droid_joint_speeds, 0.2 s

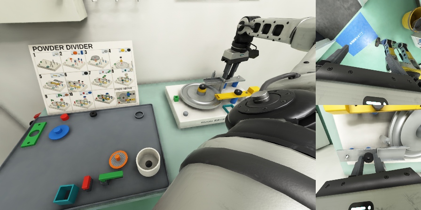R joints 47 107 -59 67 -75 85 -11, 219 -703 122, 0 0 -100, 45 89 0, 28. L joints 73 117 -53 128 -71 102 -165, 215 440 197, 0 0 -100, 0 -100 0, 110. Torso joints 441. Base. Head -47 42. Camera 97 -61 421, 51 -55 -67, -73 -68 0

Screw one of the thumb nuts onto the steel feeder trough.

[-0.17, 0.03, 0.07, 0.00, 0.10, -0.06, 1.77, 0.86, 0.00, 0.00, 0.00, 0.00, 0.00, 0.00, 0.00, 0.00, 0.000, 0.000, 0.000, 0.00, 0.00, 0.00]
